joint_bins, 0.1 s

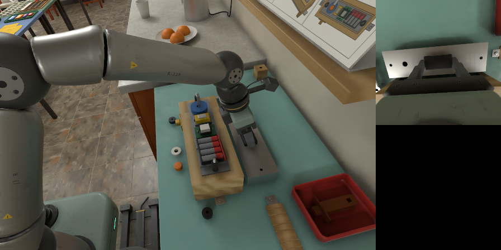R joints -39 25 -19 93 3 49 21, 579 216 53, 26 -1 -97, -1 -100 0, 70. Torso joints 409. Camera 423 -174 524, 0 70 -71, 98 -13 -13

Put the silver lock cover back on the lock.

128 124 128 122 127 137 128 138 128
